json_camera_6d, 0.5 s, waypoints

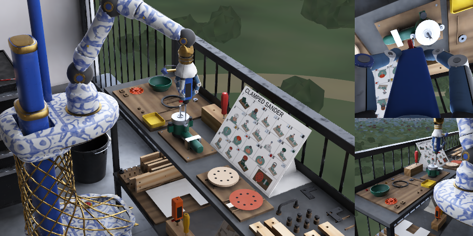R 34 -101 2281, 0 86 52, 31 -49 81, 41, tips 0 -32 145, 22 13 144, -25 12 144. Base. Camera 1298, 0 -86 -50
{"arm": {"position": [0.034, -0.101, 2.281], "rotation": [-0.949, -0.164, 0.268, 0.314, -0.491, 0.813], "gripper": 0.041, "thumb": [0.000, -0.032, 0.145], "index": [0.022, 0.013, 0.144], "middle": [-0.025, 0.012, 0.144]}, "base": [0.000, 0.000, 0.000]}

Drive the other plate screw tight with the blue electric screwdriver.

{"arm": {"position": [0.036, -0.089, 2.287], "rotation": [-0.949, -0.157, 0.272, 0.314, -0.493, 0.811], "gripper": 0.026, "thumb": [0.000, 0.009, 0.121], "index": [-0.013, -0.014, 0.113], "middle": [0.013, -0.018, 0.109]}, "base": [0.000, 0.000, 0.000]}
